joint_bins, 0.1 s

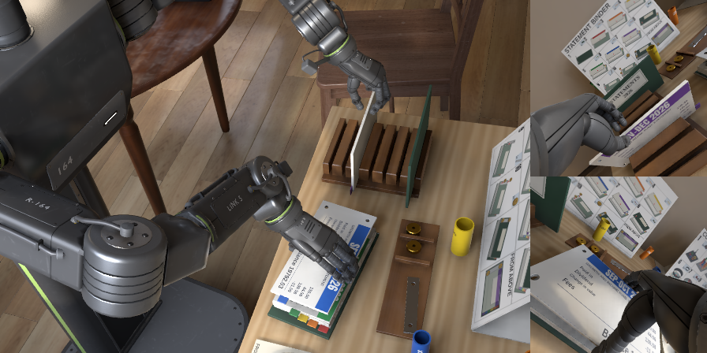R joints 86 5 -115 96 42 -71 110, 491 72 52, 1 3 -100, 100 -1 1, 81, tips 13 -17 99, 17 98 99, 3 97 101, -11 97 98, -23 91 83. L joints 112 90 -128 122 50 -50 55, 449 392 125, 0 0 -100, -99 -14 0, 14, tips 12 -26 104, 20 -52 105, 5 -53 105, -9 -34 56, -18 -33 50. Torso joints 687. Base. Camera 778 -466 915, -39 57 -72, 88 46 -12

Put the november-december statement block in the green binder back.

127 128 128 126 127 129 128 255 128 128 128 128 128 128 128 128 128 128 128 128 128 128 128 126 127 127 127 126 130 130 43 128 128 128 128 128 128 128 128 128 128 128 128 128 128 128 128 128 128 128
